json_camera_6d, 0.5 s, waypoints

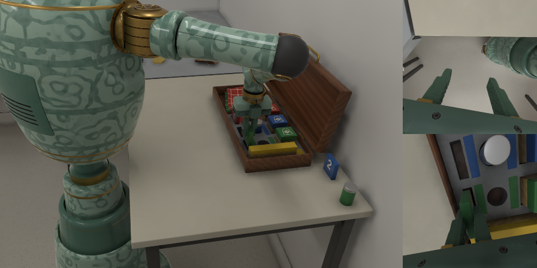R 152 -7 1182, -3 83 56, 98 -8 16, 13. L -355 -300 1387, -1 82 57, -4 57 -82, 60. Base. Camera 1537, 1 -83 -56
{"right": {"position": [0.152, -0.007, 1.182], "rotation": [-0.175, -0.555, 0.814, 0.984, -0.075, 0.160], "gripper": 0.013}, "left": {"position": [-0.355, -0.300, 1.387], "rotation": [0.999, 0.031, -0.023, -0.036, 0.566, -0.823], "gripper": 0.060}, "base": [0.000, 0.000, 0.000]}

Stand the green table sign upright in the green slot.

{"right": {"position": [0.154, -0.003, 1.182], "rotation": [-0.168, -0.564, 0.808, 0.985, -0.075, 0.153], "gripper": 0.000}, "left": {"position": [-0.356, -0.300, 1.387], "rotation": [0.999, 0.026, -0.027, -0.036, 0.567, -0.823], "gripper": 0.060}, "base": [0.000, 0.000, 0.001]}
